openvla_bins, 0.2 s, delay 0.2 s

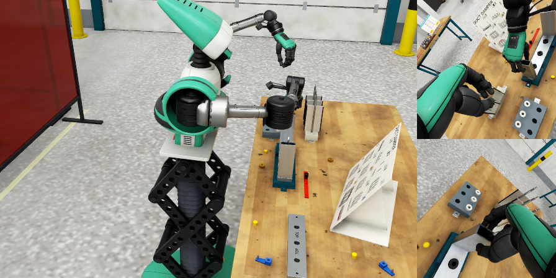R 350 -103 1904, 0 88 48, 18 -47 86, 32, tips 15 23 124, 24 71 125, 6 70 125, -10 40 66, -21 40 59. L 340 -341 1967, -1 88 48, -71 -34 61, 4, tips 15 -38 124, 24 -56 125, 6 -57 125, -10 -40 66, -21 -39 60. Base. Camera 1012, 0 -87 -49

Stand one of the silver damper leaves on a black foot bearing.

127 113 118 128 128 128 86 128 128 128 128 128 128 128 128 128 128 128 128 128 128 128 143 137 128 128 149 140 63 128 128 128 128 128 128 128 128 128 128 128 128 128 128 128 128 128 128
